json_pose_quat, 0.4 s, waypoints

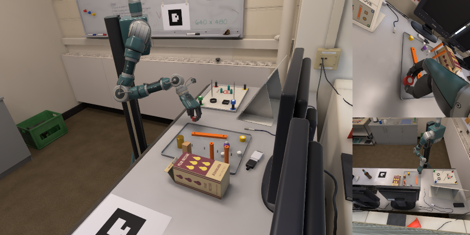R 300 -403 793, 0 -1 -100, 55 -83 0, 22, tips 15 27 124, 24 64 125, 6 63 125, -10 41 57, -22 41 52. Base. Camera 174 -1490 1420, 2 87 -49, 99 -8 -10
{"arm": {"position": [0.300, -0.403, 0.793], "rotation": [0.003, 0.957, 0.289, -0.001], "gripper": 0.022, "thumb": [0.015, 0.027, 0.124], "index": [0.024, 0.064, 0.125], "middle": [0.006, 0.063, 0.125], "ring": [-0.010, 0.041, 0.057], "little": [-0.022, 0.041, 0.052]}, "base": [0.000, 0.000, 0.000]}

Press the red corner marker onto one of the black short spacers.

{"arm": {"position": [0.386, -0.345, 0.822], "rotation": [0.003, 0.905, 0.424, -0.002], "gripper": 0.007, "thumb": [0.017, 0.044, 0.119], "index": [0.023, 0.055, 0.123], "middle": [0.006, 0.056, 0.122], "ring": [-0.010, 0.042, 0.056], "little": [-0.022, 0.042, 0.051]}}
